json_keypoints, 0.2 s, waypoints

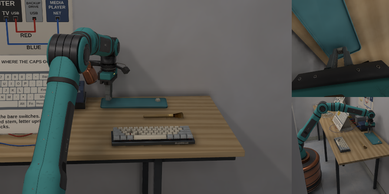R 803 501 792, 0 0 -100, -86 -51 0, 17. Base. Camera -563 -982 1486, 69 64 -33, 68 -73 1
{"arm": {"points": [803.5, 501.2, 912.4, 818.9, 510.6, 792.3, 787.2, 491.8, 792.4]}, "base": [0.0, 0.0, 0.000]}

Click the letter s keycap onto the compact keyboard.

{"arm": {"points": [792.8, 484.9, 937.3, 807.1, 491.3, 817.4, 779.1, 479.1, 817.3]}, "base": [0.4, 0.1, 0.001]}
